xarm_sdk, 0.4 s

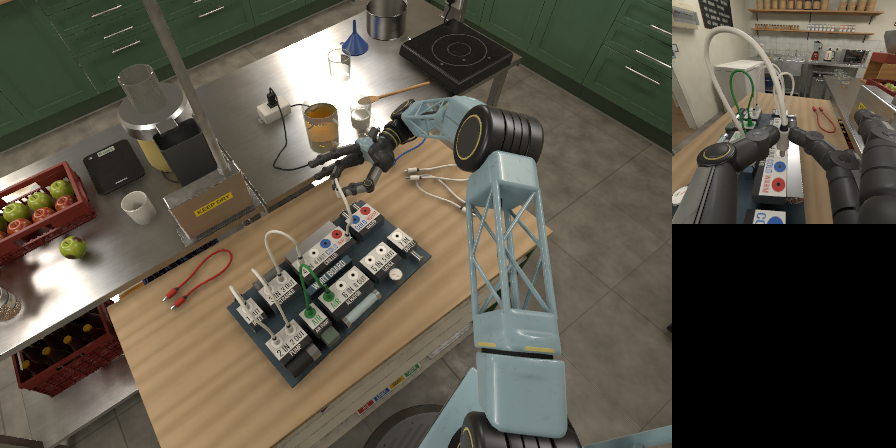R 673 -345 237, 8 98 -18, 100 -9 0, 9, tips 0 -17 175, 30 97 176, 0 15 177, -30 94 176. Base. Camera 194 151 1087, 40 -38 -83, -76 -65 -7
arm.set_servo_cartesian([672.5, -345.0, 236.8, -179.1, -79.5, 84.2])
arm.set_gripper_position(48)
arm.move_thumb(0.0, -17.2, 174.6)
arm.move_index(30.3, 96.8, 175.9)
arm.move_middle(0.0, 14.6, 177.1)
arm.move_ring(-30.3, 94.5, 175.9)
base.move(0.0, 0.0, 0.0)

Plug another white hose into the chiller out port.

arm.set_servo_cartesian([696.8, -254.4, 232.3, -180.1, -85.9, 84.0])
arm.set_gripper_position(0)
arm.move_thumb(0.0, 11.9, 159.5)
arm.move_index(30.3, 96.5, 176.0)
arm.move_middle(0.0, -31.3, 147.1)
arm.move_ring(-30.3, 94.6, 175.7)
